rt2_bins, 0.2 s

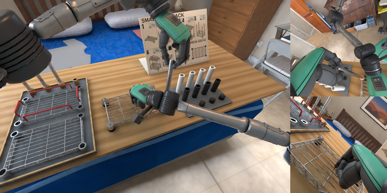R 524 99 233, 28 28 -92, 64 66 40, 0, tips 21 44 80, 17 50 125, 6 44 74, -10 40 66, -22 38 60. L 520 -35 445, 1 0 -100, 46 89 0, 8, tips 16 -36 123, 23 -61 125, 6 -58 124, -10 -43 56, -22 -42 51. Base. Head 6 39. Camera 141 7 685, 68 8 -73, 10 -100 -1

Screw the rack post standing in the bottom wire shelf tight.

0 128 128 128 128 128 128 255 128 128 128 128 128 128 128 128 128 128 128 128 128 128 128 128 128 128 127 128 116 255 128 134 130 129 124 129 128 128 128 128 128 128 128 128 128 128 128 128 128 128
